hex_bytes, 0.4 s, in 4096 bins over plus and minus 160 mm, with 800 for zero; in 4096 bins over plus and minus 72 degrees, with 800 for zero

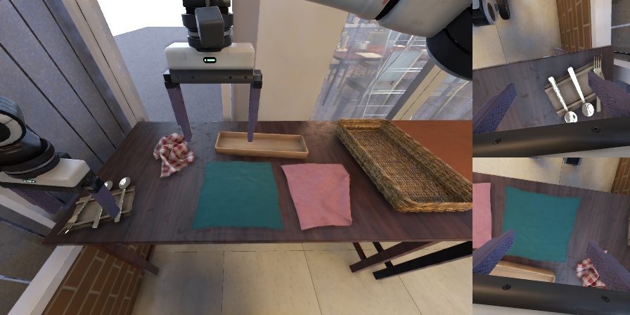R -39 211 287, 0 100 0, -100 0 0, 128. L -379 368 188, -15 99 0, -99 -15 0, 128. Base. Head 0 45. Camera 532, 0 70 71, 100 0 0

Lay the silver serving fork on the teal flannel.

8287758C47B87E676B5007C8869858811809802500800800800800800
